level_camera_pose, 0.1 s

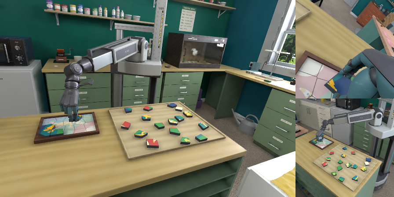R -317 417 696, 0 100 0, 19 0 -98, 36, tips 15 18 122, 24 68 123, 7 70 123, -8 29 65, -17 31 57. Base. Camera 490, 4 38 92, 100 -9 0
R421604424500600500519500402036t500500500i500500500m500500500r500500500l500500500 B500500500

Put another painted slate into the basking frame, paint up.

R407604425503600492529492405021t500512497i500495499m500493498r500500499l500500501
